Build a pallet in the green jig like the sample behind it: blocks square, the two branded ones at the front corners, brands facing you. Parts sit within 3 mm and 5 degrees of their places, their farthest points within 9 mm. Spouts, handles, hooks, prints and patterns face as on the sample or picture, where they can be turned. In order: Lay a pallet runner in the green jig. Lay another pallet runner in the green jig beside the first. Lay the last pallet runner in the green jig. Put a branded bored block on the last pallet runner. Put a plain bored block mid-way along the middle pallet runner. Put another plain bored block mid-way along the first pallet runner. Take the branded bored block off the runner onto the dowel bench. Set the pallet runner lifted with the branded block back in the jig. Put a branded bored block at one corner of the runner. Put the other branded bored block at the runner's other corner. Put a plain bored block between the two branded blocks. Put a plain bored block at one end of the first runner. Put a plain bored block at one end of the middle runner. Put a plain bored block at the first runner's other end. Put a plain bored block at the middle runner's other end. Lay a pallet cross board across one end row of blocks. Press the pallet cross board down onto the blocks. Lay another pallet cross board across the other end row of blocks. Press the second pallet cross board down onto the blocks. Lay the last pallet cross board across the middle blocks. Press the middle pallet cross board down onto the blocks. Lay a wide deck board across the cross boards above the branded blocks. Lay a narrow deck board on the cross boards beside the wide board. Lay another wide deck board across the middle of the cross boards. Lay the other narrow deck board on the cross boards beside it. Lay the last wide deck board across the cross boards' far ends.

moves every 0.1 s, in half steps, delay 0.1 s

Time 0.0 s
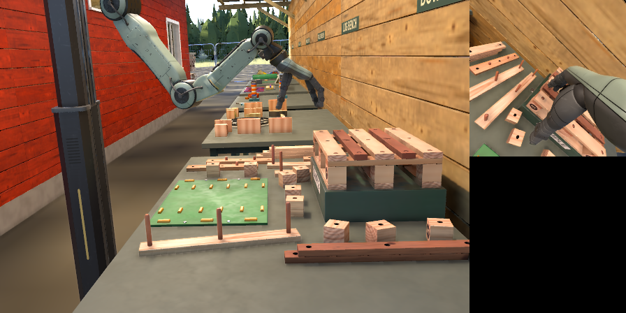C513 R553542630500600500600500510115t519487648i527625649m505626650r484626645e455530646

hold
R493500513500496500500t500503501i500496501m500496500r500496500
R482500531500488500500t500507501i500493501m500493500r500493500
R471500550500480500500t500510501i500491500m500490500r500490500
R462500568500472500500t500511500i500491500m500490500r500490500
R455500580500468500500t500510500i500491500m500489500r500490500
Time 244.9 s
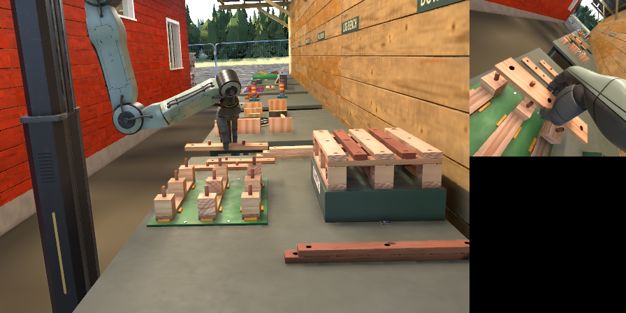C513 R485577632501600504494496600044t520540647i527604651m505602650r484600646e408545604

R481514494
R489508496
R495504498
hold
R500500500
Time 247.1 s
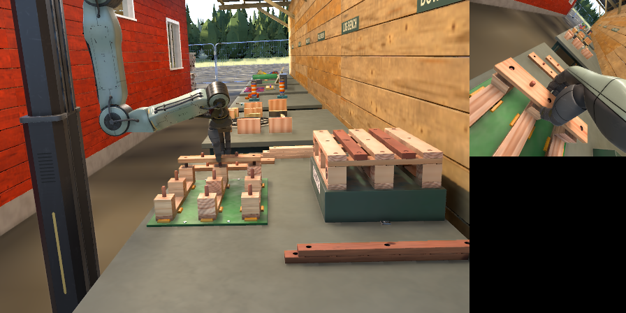C513 R481586631504600501497500600044t520540647i527604651m505602650r484600646e400545605

R500500500
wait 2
R503500501
R504500500
R508500498
R511500499
R511500499
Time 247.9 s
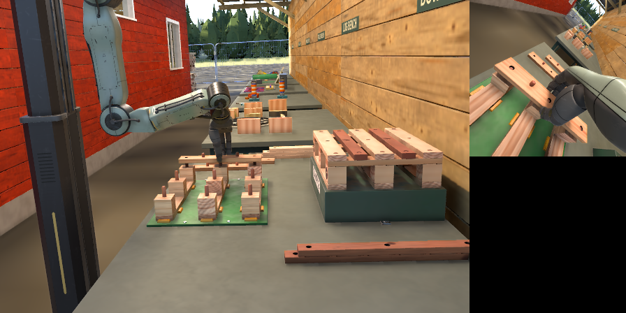C513 R482587631504600501497500600044t520540647i527604651m505602650r484600646e402545604

R509504500
R506508499
R504510500
R500512500
R496518500
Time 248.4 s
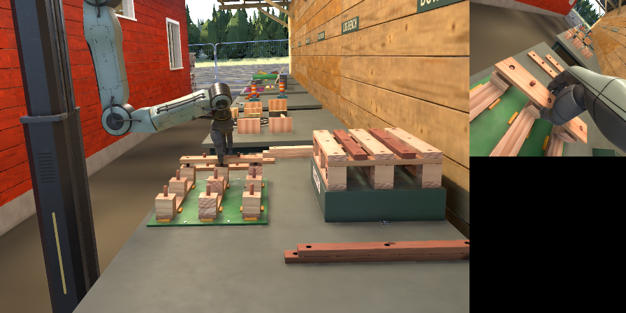C513 R482587631504600501496499600044t520540647i527604651m505602650r484600646e402545604

R494522501
R494524501t502525490i500486499m500487498r500497500
R496524502
hold
Ri500487500r500499500
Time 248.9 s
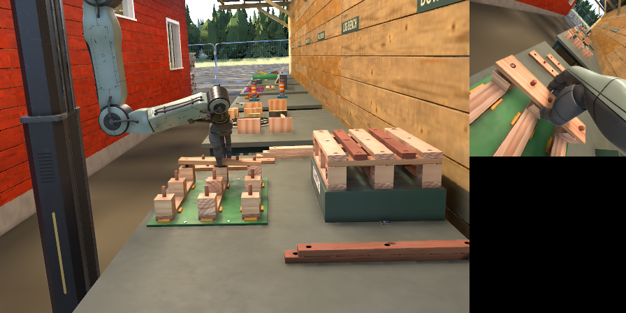C513 R481590631504600501497499600044t521540646i527604651m505602650r484600646e400545605

hold
R498512501
Rr500497500
Rt502519493i500490500m500490499r500498500
R498506501t500506498i500497500m500496500r500499500
R498502501t500499500i500501500m500501500r500501500
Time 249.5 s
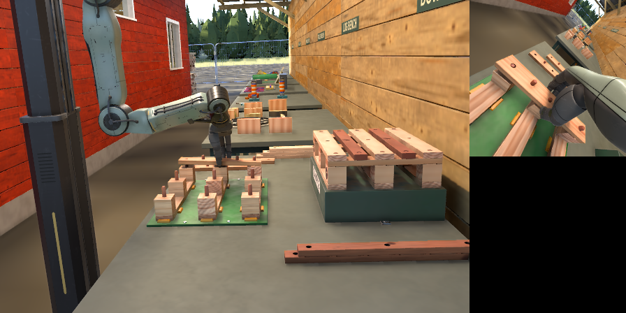C513 R481590631504600501497499600044t520540646i527604651m505602650r483600646e400545605

R498502501
R498500501r500501500
R498494501t500501500
R498486501
R500476500r500499500
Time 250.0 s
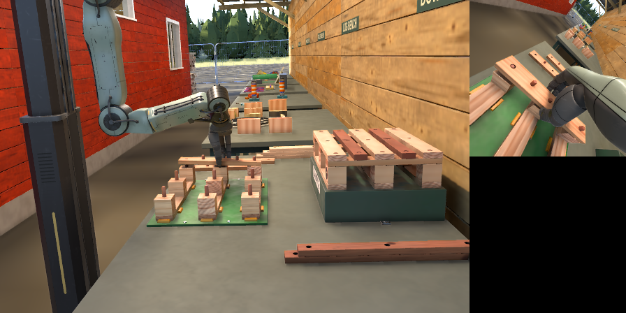C513 R481589631504600501497500600048t520537647i527606651m505603650r483601646e400545605

R499466503501500502500t500502499
R494464514499500503500t500501500r500498500
R485468529499500503500t500492501i500501500m500499500r500497500
R475482545499500503500t499485502m500498500
R470496557500500504500t499482501i500500499m500497500r500497500
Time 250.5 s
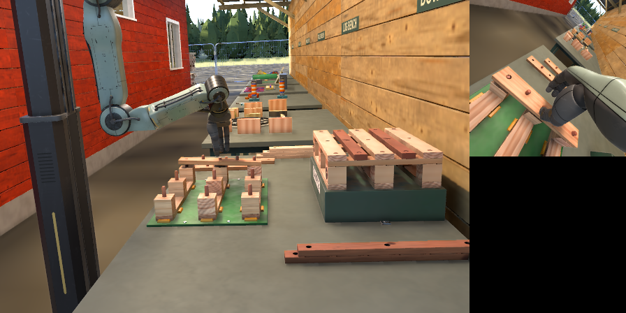C513 R478580635502600500497500600051t520534647i527606651m505602650r483599646e400545605

R476514547t499487501i500499499m500497500r500497500
R485526529i500498499m500497500
R494528514503500501500t500497500i500498500m500497500
R497524504i500498500m500497500
R502520499i500498500m500497500
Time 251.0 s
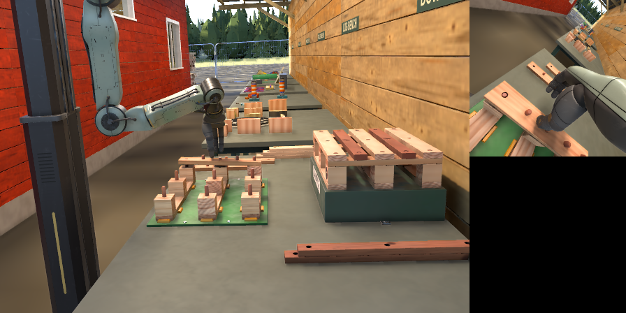C513 R474585645500600500497500600064t519518648i527604650m505598650r483596646e396545604

R502526499i500497500
R504534498501500502500t500499501i500497500
R505542497i500497500
R506544499t499498501i500497500m500499500
R504540498t498497501i500497500
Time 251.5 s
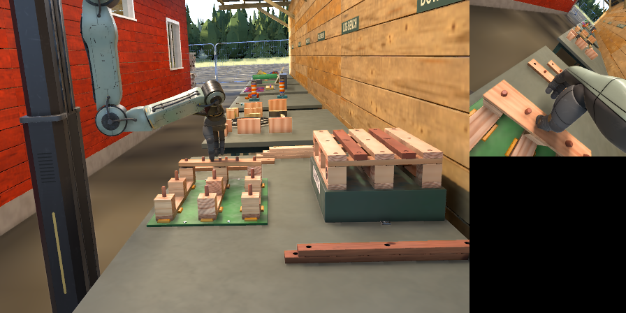C513 R475588644500600497497503600060t522519648i527600650m505596650r483596646e398545604

R501540497t496497502i500497500
R501542497t495497502
R501544497t494497502i500497500
R501544497
Rt492496501
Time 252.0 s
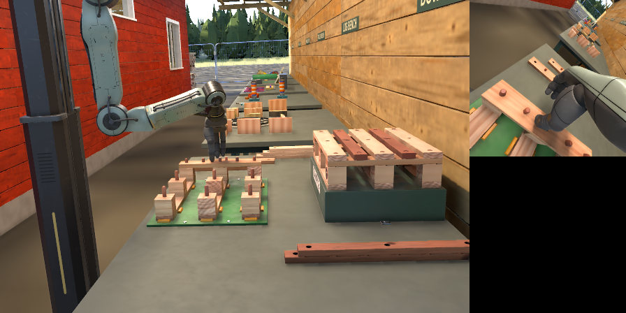C513 R475588645500600495498505600057t523519648i527595650m505595650r483595646e398545604

hold
Rt491496501
Rt490495501
R502542495
R501530497t489495501
R501516497
R504498498513500500500t489495500
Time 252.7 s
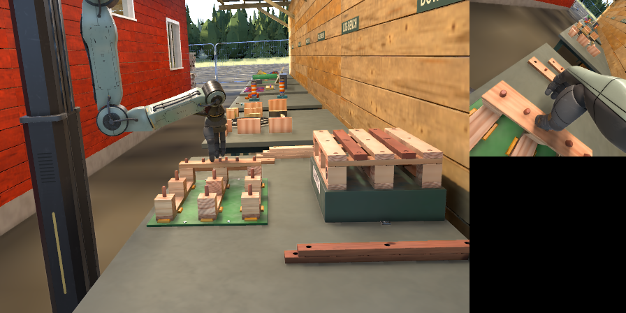C513 R474588645500600495498505600057t521518649i527594650m505595650r483595646e398545604

R504480500513506498500
R504468507508516498500t499499499
R500470513504526500500t506498499i500505500m500505500r500504500
R500482518502532499500t508498500
R503492519502534499500t506499500
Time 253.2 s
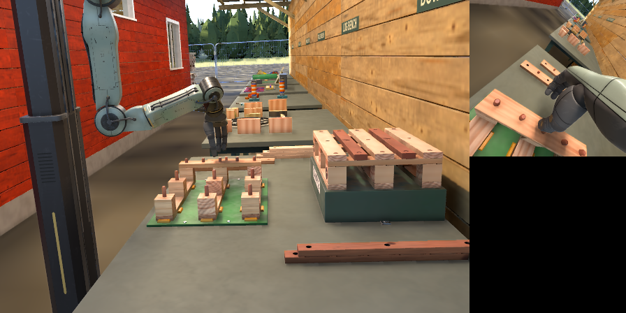C513 R475582647499600500514500599065t515514649i527597650m505597650r483598646e393545604

R504498518502536499500
R502500519502536499500
R502500519502534499500
R502500517500536500500
R502500517500536500500
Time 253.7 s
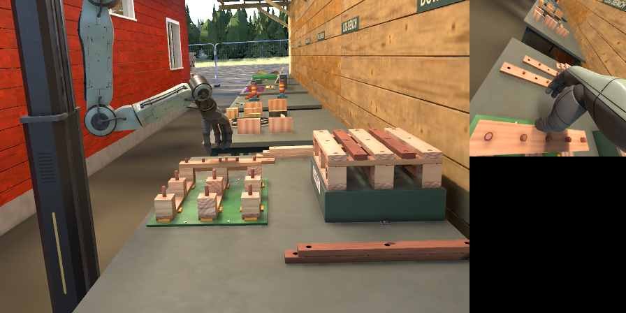C513 R476581652499600500546500589067t520513649i527599650m505600650r483599646e386544601

R502502519501534497500
R502502519501534497500
R502500519500536500500
R502500519500536500500
R502502519500534500500
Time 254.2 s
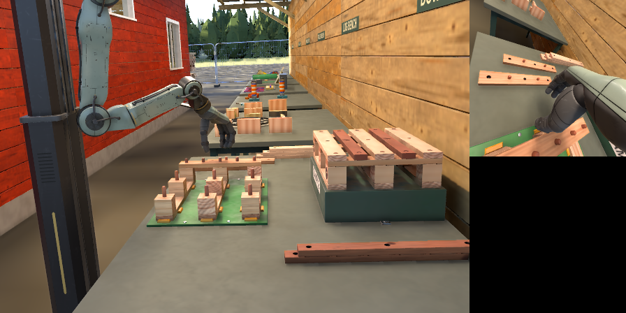C513 R477581657499600500574500567067t520513649i527599650m505600650r483599646e383543596

R502500519500534500500
R502500519502536499500
R502500519502536499500
R502500519500536500500
R502500519500536500500
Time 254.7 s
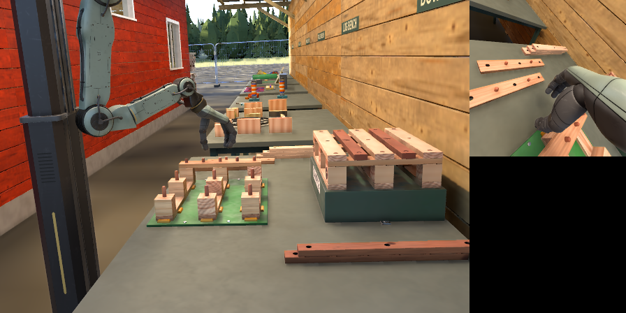C513 R478581662500600501592500538067t520513649i527599650m505600650r483599646e387544594

R502500519500534500500
R502502519500534500500
R503500521502536499500
R501498520502536499500
R502500519500534500500
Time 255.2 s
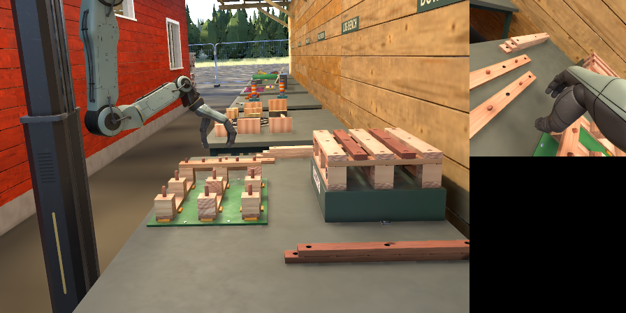C513 R478581668501600502600499504067t520513649i527599650m505600650r483599646e394545598

R502500519500534500500
R502500519501536502500
R502500519501536502500
R502500519498534501500
R502500519498534501500
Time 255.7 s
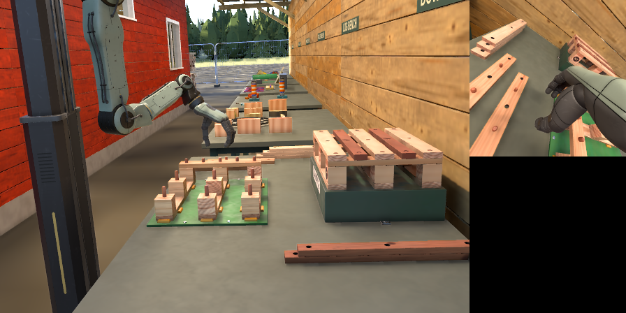C513 R479581673501600502595500470067t520513649i527599650m505600650r483599646e402545609

R503500521500536500500
R502500519500536500500
R502500519500534500500
R503500516500530500500
R502500513501524502500
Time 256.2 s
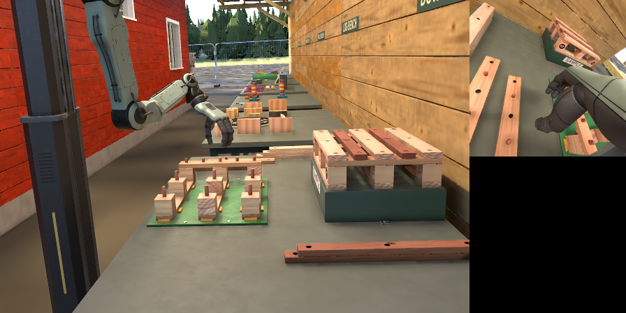C513 R480581678502600501580499439067t520513649i527599650m505600650r483599646e409543622

R502500508501516502500
R501500506500512500500
hold
hold
hold
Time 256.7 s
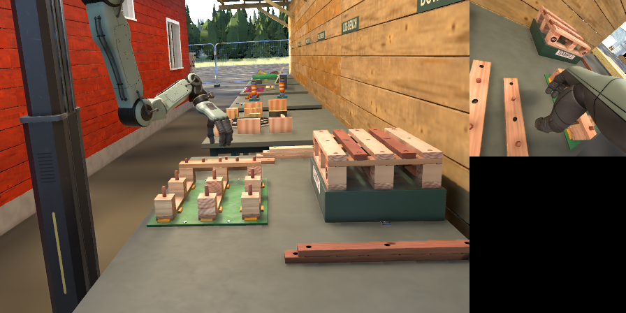C513 R480581680502600501571500430067t520513649i527599650m505600650r483599646e411542625

R500496500
R500484500e501482502
R501470502e501468502
R500468500e501466502
R499478498e500476500
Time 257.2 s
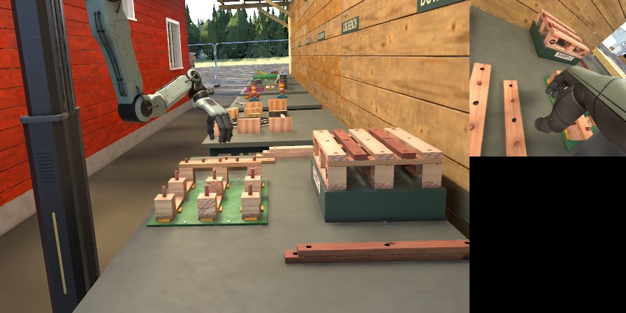C513 R480576680502600501571500430067t520513649i527599650m505600650r483599646e411537625

hold
hold
hold
hold
R500508504502506499500
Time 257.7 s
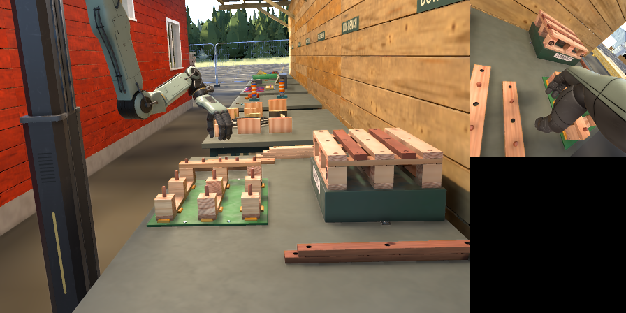C513 R480575680502600501571500430067t520513649i527599650m505600650r483599646e411536625

R502518508504514498500
R502526513505522497500
R501530515505526497500
R502534517505530497500
R502536519508532498500
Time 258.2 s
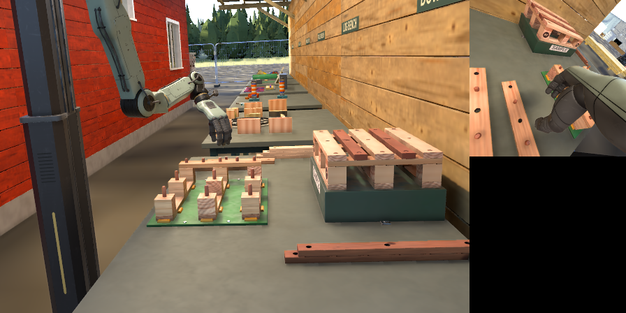C513 R481582684505600505555502416067t520513649i527599650m505600650r483599646e414534630

R503534516509532500500
R503534516507532501500
R502532517505532502500
R502532517504532505500
R503532516501532506500
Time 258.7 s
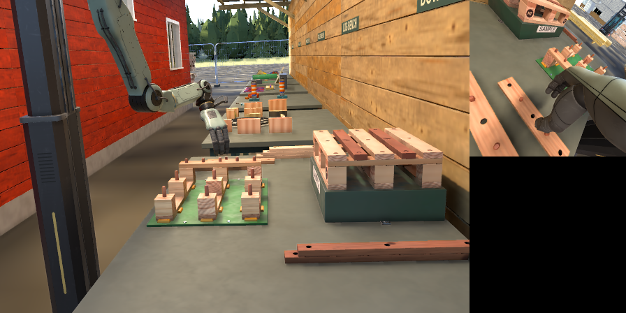C513 R481592689506599509526507404067t520513649i527599650m505600650r483599646e420530639

R504530513495532507500
R503528512493528508500
R503524510493520508500
R502520508494514505500
R500516504495510504500
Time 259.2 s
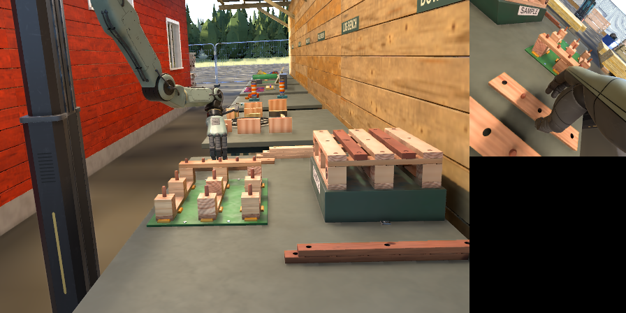C513 R482600692502600502502502400067t520513649i527599650m505600650r483599646e430522652

R501512502497506504500
hold
R500502500498500501500
hold
hold
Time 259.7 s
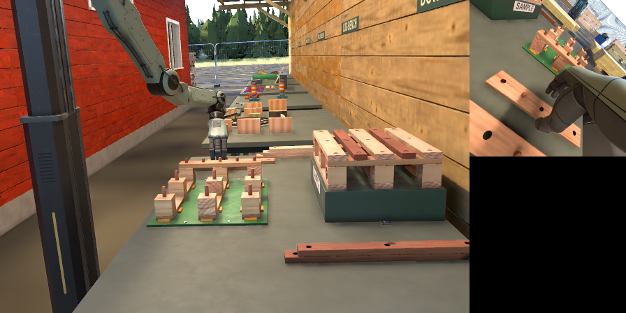C513 R482602692500600500499500400067t520513649i527599650m505600650r483599646e432519655

hold
R500510500
R499520498
R499526498
R500528500502502499500t500503500i500498500m500498500r500498500
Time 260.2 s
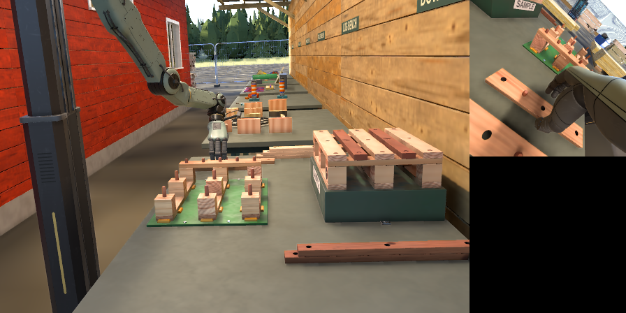C513 R482606692500600500499500400067t520513649i527599650m505600650r483599646e433518656

R501522502t500506500i500495500m500495500r500495500
R500514500t500509500i500491500m500492500r500492500
R500508500t500510500i500490500m500490500r500490500
R500504500t500510500i500489500m500489500r500489500
Rt500501500i500489500m500489500r500489500
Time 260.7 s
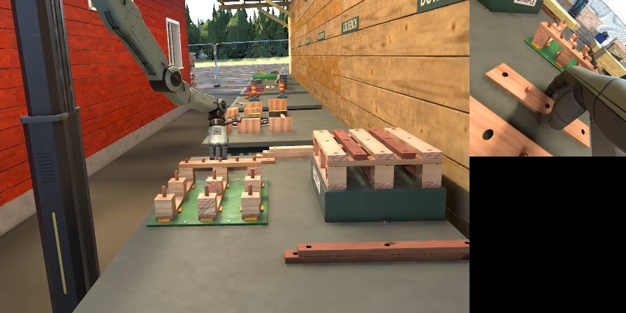C513 R482609692500600500498500400047t520523649i527589650m505588650r483587646e435516658

Rt500504499i500498500m500499500r500497500
Rt501520496i500493498m501498498r500499499
Rt502535491i500487496m501496497r500502500
R500498500t503537489i500482495m500492497r501496499
R500486500504498498500i500479495m500489497
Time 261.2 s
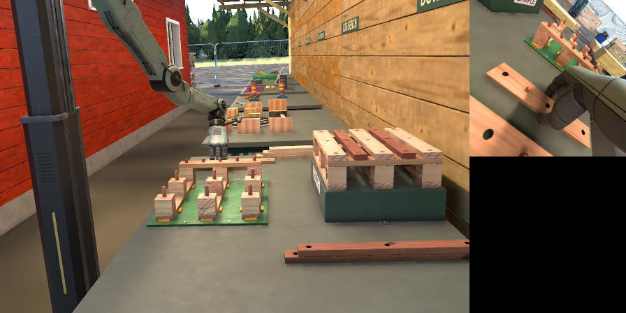C513 R482609692500600500498500400044t520525648i527589650m505588649r483586646e434516658

R499472498507496496500t502534490r501493498
R497466495508494494500
R499458494509494491500r500495499
R498454492511494490500
R498454492512494492500
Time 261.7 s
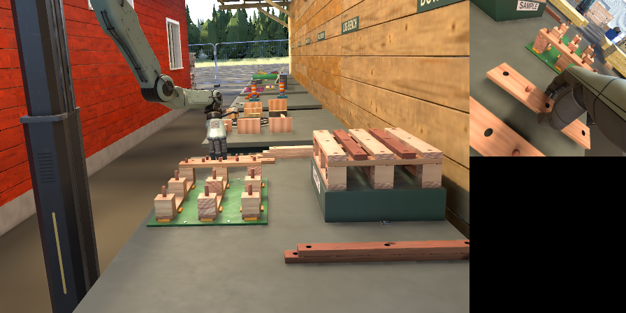C513 R482599691506599509504509400044t521525648i527588650m505587649r484585646e426526646

R500454487513492489500
R503452479514490487500
R502452472514490487500
R504452462513492485500
R507452454511492486500
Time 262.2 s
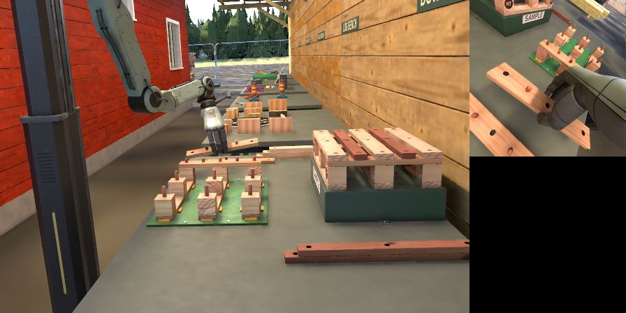C513 R483585685517596523514521403044t521525648i527588650m505587649r484585646e417534631

R507462459506492490500
R507478468501496493500
R505490482
R502496495499500498500
hold
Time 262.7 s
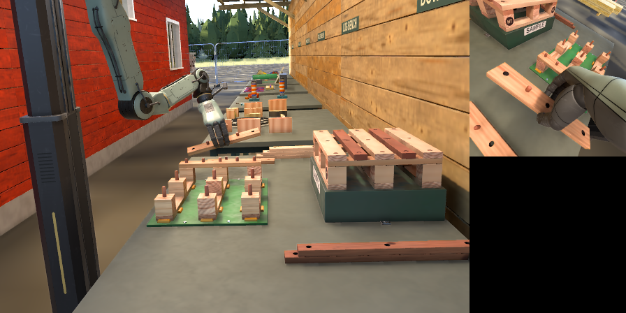C513 R484579678521594527519523404044t521525648i527588650m505587649r484585646e413536623

Rt500535490
hold
R502494486
R506486466498498496500
R510482444497498495500
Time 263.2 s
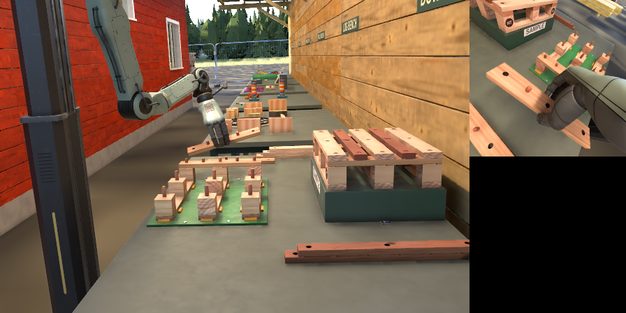C513 R485578675522594526520522404044t520525648i527588650m505587649r484585646e412536621

R513478427495498494500
R516478414491500495500
R519478406489502496500
R521478405488502499500
R521478405487502500500
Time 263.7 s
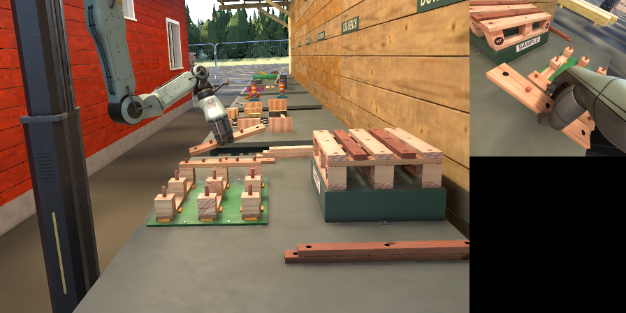C513 R490572651525595519521514403044t520525648i527588650m505587649r484586646e406538611

R517478403485504501500
R513478403486506503500
R507478401488506503500
R503478401488506503500
R498480401489508505500
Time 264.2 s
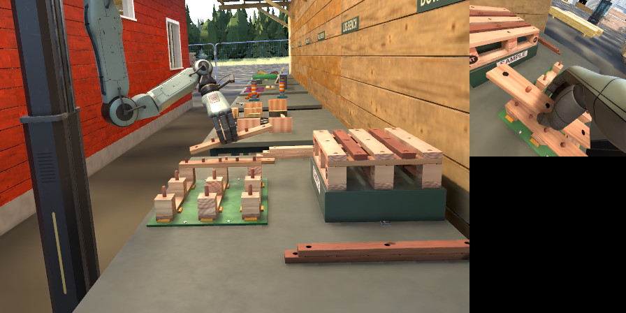C513 R493566623522597508517504402044t520525648i527588650m505587649r484586646e401538606

R495480402490510507500
R488478403490508507500
R483480401491508509500
R479480401494510510500
R477480402496510511500
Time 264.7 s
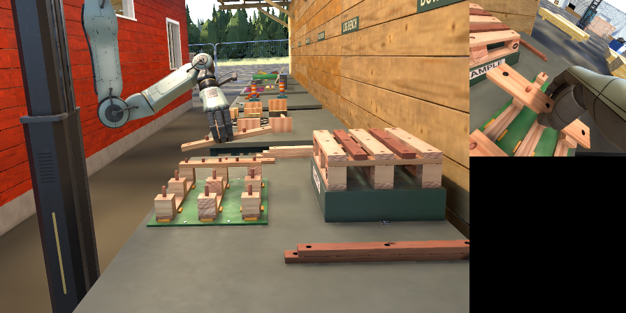C513 R488560595514599500509499400044t520525648i527588650m505587649r484586646e397538604

R477480402496510511500
R477480402496510511500
R477482402499508512500
R477484402501508511500
R477494402501508506500
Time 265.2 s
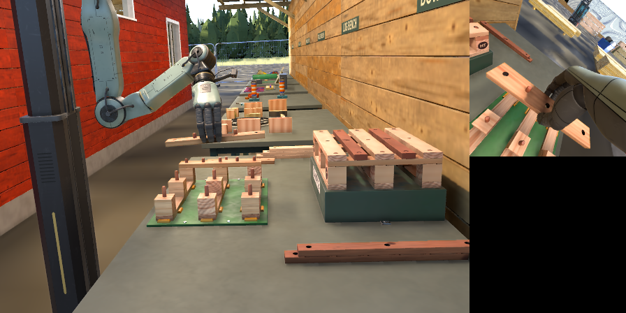C513 R481556568504600500501500400044t520525648i527588650m505587649r484586646e399538605

R477510402500506504500
R478536415500504504500
R483564433499502503500
R491576458
R497574479
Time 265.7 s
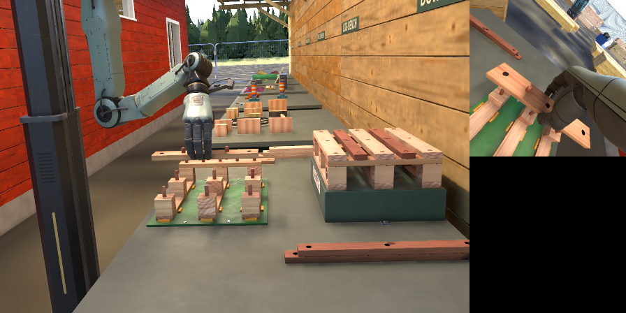C513 R476568547500600502498502400044t520525648i527588650m505587649r484586646e396538606

R499562494
R500548500
R502532499
R500518500
R500508500
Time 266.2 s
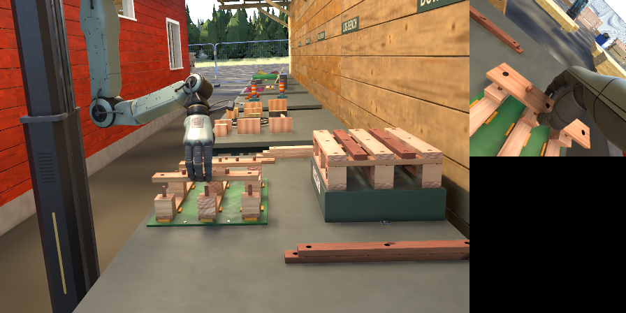C513 R476579546501600501498501400044t520525648i527588650m505587649r484586646e393538607

R501504502
hold
R500500500
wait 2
R501502502
R499506503498498501500t499535490r501494498
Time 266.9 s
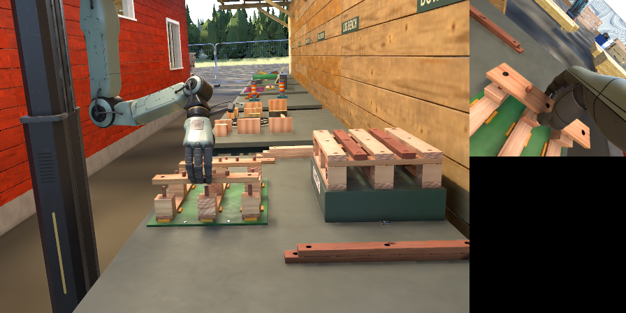C513 R476580546501600501498501400044t520525648i527588650m505587649r484586646e393538607

R499506503
R500506504500498500500
R499508503
R498510501t501535490m501490498r500495499
R500510500
